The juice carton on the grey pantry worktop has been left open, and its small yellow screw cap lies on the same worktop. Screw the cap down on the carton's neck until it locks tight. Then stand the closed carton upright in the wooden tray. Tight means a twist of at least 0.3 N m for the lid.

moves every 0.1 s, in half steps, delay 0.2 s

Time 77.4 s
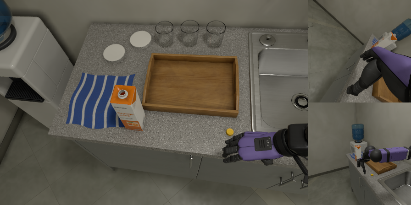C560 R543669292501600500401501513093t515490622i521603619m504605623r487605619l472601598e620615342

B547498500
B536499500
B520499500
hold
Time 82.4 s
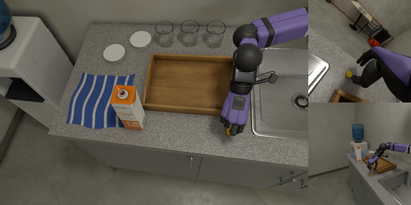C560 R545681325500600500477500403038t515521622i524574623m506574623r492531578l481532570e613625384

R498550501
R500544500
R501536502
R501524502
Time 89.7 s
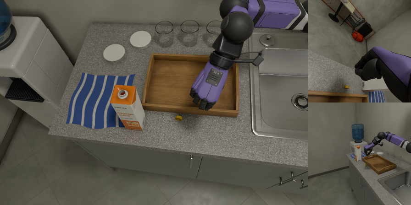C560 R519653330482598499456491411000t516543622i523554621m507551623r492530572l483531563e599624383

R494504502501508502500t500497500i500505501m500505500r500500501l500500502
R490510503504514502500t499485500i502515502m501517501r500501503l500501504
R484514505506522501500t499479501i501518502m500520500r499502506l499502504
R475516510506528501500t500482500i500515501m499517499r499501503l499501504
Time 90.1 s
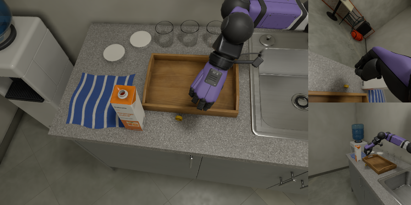C560 R518653330482598500453491412000t516542621i523556622m506554623r492530572l483531564e600624383

R474518513507532499500t500490500m499508499r500501503
R473518514506532498500
R473520514506532498500r500500501l500500502
R471520515504530499500l500500502
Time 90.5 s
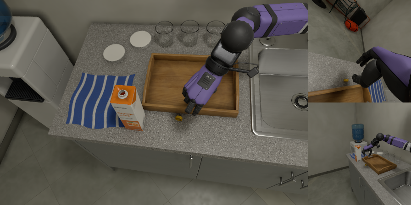C560 R512658333485598509433497426037t515522622i524574623m506574623r492531577l482532568e607625382

R474522513504530499500
R471522515507530499500
R473524514507530499500
R473526514508532501500
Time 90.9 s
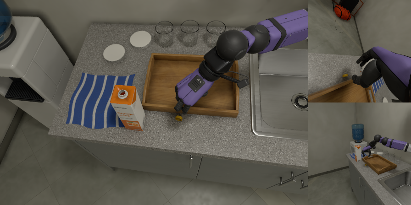C560 R507662336489598514420500440038t515521622i524574623m506574623r491531578l482532570e608625381

R472528513511534501500
R473528511513536500500
R473530511514534499500
R473534511514534499500
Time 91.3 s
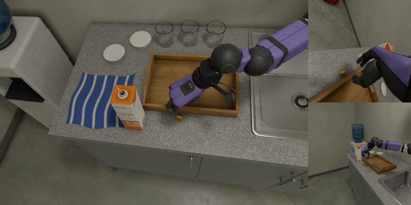C560 R502668339494597522408504461038t515521622i524574623m506574623r491531578l482532570e602624376

R472536510513534500500
R475540510510530500500
R479540509507522499500
R488534507504514499500
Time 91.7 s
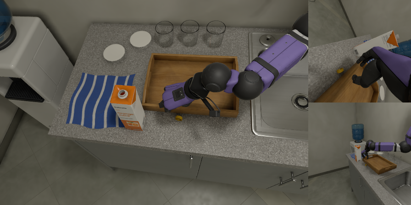C560 R497675342502595531401507486038t515521622i524574623m506574623r491531578l482532570e592620366

R494524502
R498514501
hold
hold
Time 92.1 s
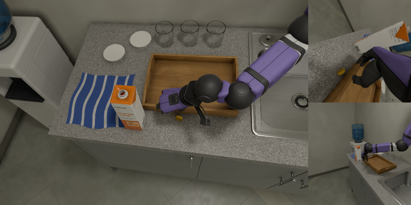C560 R494682344506594534400508495038t515521622i524574623m506574623r491531578l482532570e586618362

R497518497500502500500
R497536497
R499540498
R500538500
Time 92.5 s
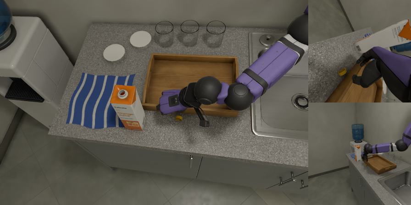C560 R494685343506594534400508496038t515521622i524574623m506574623r491531578l482532570e586618362

R499532498
R499522498
R499512496
R498504491
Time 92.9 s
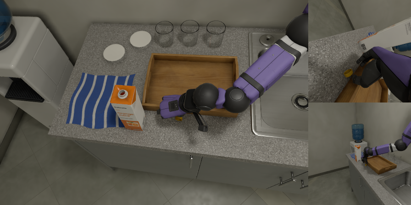C560 R494693343506594534400508496038t515521622i524574623m506574623r491531578l482532570e585617362

R499498486
R496496483
R495494481
R495492481
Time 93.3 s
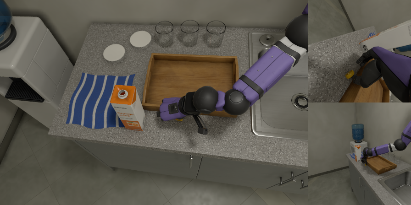C560 R494693341506594534400508496038t515521622i524574623m506574623r491531578l482532570e584617360

R497488484
R499482486498498501500
R502474490493492501500
R510468497484486500500
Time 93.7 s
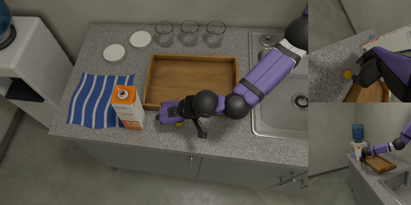C560 R493691337506594534400508496038t515521622i524574623m506574623r491531578l482532570e582615358

R514470504479480499500
R515474503477478500500
R516478500474476500500
R516482500474476500500
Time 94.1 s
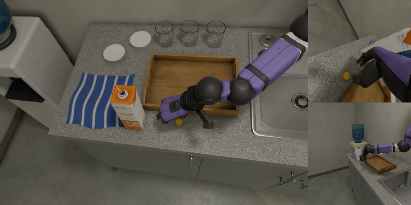C560 R494685336502597523402506483038t515521622i524574623m506574623r491531578l482532570e589620365

R515488503474476500500
R516494500477478500500
R511498501484486500500
hold
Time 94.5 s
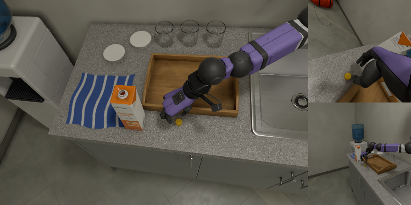C560 R498681335500600505406501465038t515521622i524574623m506574623r491531578l482532570e598623376

hold
hold
R501516504
R502530506499500498500
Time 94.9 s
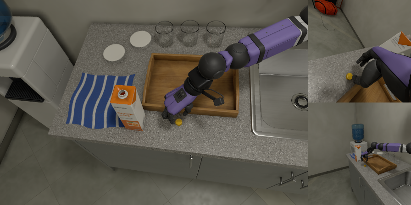C560 R499681335500600500408500461038t515521622i524574623m506574623r491531578l482532570e600624379

R505544506
R503548503
R503544503
R498532501
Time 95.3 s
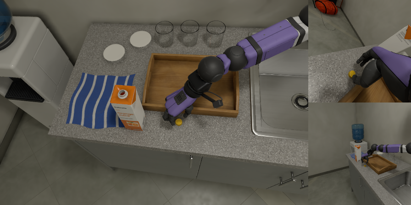C560 R499688336500600500408500461038t515521622i524574623m506574623r491531578l482532570e600624379

R500522500
R500512500
R500506500
hold
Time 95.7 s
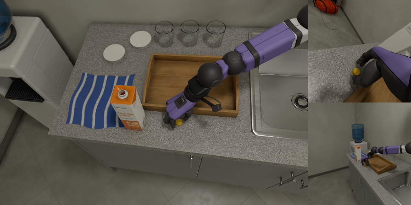C560 R499695336500600500408500461038t515521622i524574623m506574623r491531578l482532570e599624379

R500500500
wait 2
R500504500
R502508499
R503510500
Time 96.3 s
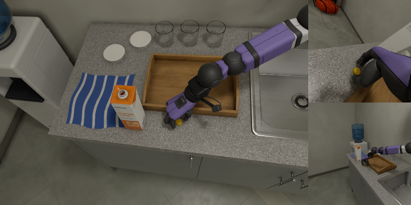C560 R499695336500600500408500461038t515521622i524574623m506574623r491531578l482532570e599624379

R503510500
R503510500
R500510500
R500500500
